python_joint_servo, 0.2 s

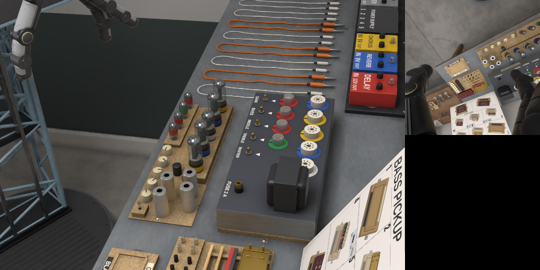R joints 14 16 11 110 -4 54 -94, 631 -50 372, 0 0 -100, -3 100 0, 145, tips 0 -86 176, 30 125 157, 0 83 179, -30 125 157. Torso joints 666. Camera 1507 -495 867, -62 52 -59, 68 73 -7
arm.servo_j([0.246, 0.272, 0.187, 1.928, -0.063, 0.947, -1.633])
arm.gripper.move(0.145)
arm.move_thumb(0.000, -0.086, 0.176)
arm.move_index(0.030, 0.125, 0.157)
arm.move_middle(0.000, 0.083, 0.179)
arm.move_ring(-0.030, 0.125, 0.157)
torso.move(0.666)

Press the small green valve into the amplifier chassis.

arm.servo_j([0.214, 0.280, 0.213, 1.991, -0.077, 0.878, -1.642])
arm.gripper.move(0.127)
arm.move_thumb(0.000, -0.076, 0.175)
arm.move_middle(0.000, 0.073, 0.178)
